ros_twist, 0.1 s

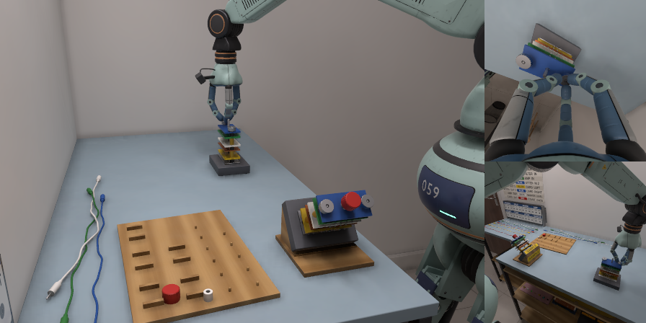R 425 -501 145, 1 -1 -100, -4 -100 1, 10, tips 0 -14 148, 11 6 147, -10 8 147. Base. Camera 708 654 405, -26 -91 -32, -96 28 0

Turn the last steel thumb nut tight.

twist: {linear: {x: 0.003, y: 0.008, z: -0.001}, angular: {x: 0.03, y: -0.03, z: -2.10}}
gripper: {position: 0.007}
thumb: {thumb_x: 0.000, thumb_y: 0.000, thumb_z: 0.000}
index: {index_x: 0.000, index_y: 0.000, index_z: 0.000}
middle: {middle_x: 0.000, middle_y: 0.000, middle_z: 0.000}
cmd_vel: {linear: {x: 0.000, y: 0.000}, angular: {z: 0.00}}
